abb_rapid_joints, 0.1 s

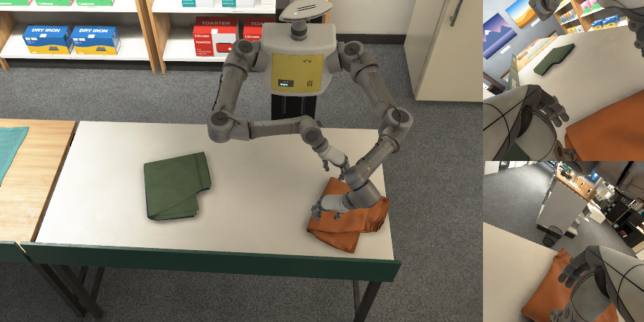R joints 82 29 -75 114 61 -57 39, 530 163 112, 1 3 -100, 36 93 3, 44, tips 14 21 134, 25 81 136, 7 81 136, -11 81 131. L joints 80 40 -61 62 118 -80 -66, 736 129 111, 0 -2 -100, 21 98 -2, 44, tips 14 -20 134, 25 -81 136, 6 -81 136, -11 -82 131. Torso joints 624. Base. Camera 1702 -54 1693, -60 -8 -79, -8 100 -4
T_ROB_R: MoveAbsJ [81.9,28.7,-74.8,113.9,61.3,-56.9,39.2], vmax, fine, tool0;
T_ROB_R: g_MoveTo 44.4;
T_ROB_R: Set_thumb [13.7,20.6,133.6];
T_ROB_R: Set_index [24.8,81.3,135.5];
T_ROB_R: Set_middle [6.5,81.1,135.6];
T_ROB_R: Set_ring [-11.4,81.3,131.3];
T_ROB_L: MoveAbsJ [79.5,40.1,-60.8,62.3,118.0,-80.3,-66.4], vmax, fine, tool0;
T_ROB_L: g_MoveTo 44.4;
T_ROB_L: Set_thumb [13.6,-20.4,133.9];
T_ROB_L: Set_index [24.7,-81.2,135.7];
T_ROB_L: Set_middle [6.3,-80.9,135.5];
T_ROB_L: Set_ring [-11.3,-81.9,131.1];
Set_torso [623.9];
Set_base [0.0,0.0,0.0];

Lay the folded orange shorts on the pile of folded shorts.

T_ROB_R: MoveAbsJ [81.0,28.5,-75.2,114.0,59.8,-56.6,39.4], vmax, fine, tool0;
T_ROB_R: g_MoveTo 44.0;
T_ROB_R: Set_thumb [13.9,20.7,133.6];
T_ROB_R: Set_index [24.5,81.2,135.5];
T_ROB_L: MoveAbsJ [80.7,36.7,-61.0,59.8,116.8,-82.2,-68.3], vmax, fine, tool0;
T_ROB_L: g_MoveTo 44.5;
T_ROB_L: Set_thumb [14.0,-20.8,133.9];
T_ROB_L: Set_index [24.7,-81.6,135.6];
T_ROB_L: Set_ring [-11.3,-82.0,131.1];
Set_base [-0.2,0.0,0.0];
